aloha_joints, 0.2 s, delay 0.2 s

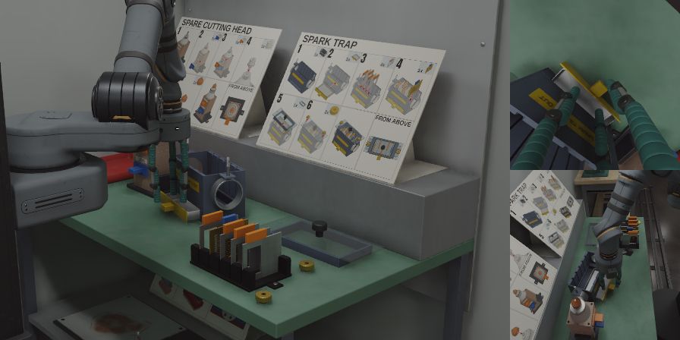R joints 40 -84 47 99 -12 39 -40, 467 167 50, 1 -1 -100, -96 26 -1, 54. Torso joints 850. Camera -563 -1228 625, 65 70 -29, 73 -68 1
[0.705, -1.469, 0.818, 1.729, -0.201, 0.688, -0.698, 0.42, 0.850]

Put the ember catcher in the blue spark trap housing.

[0.774, -1.595, 0.738, 1.855, -0.190, 0.640, -0.624, 0.42, 0.846]
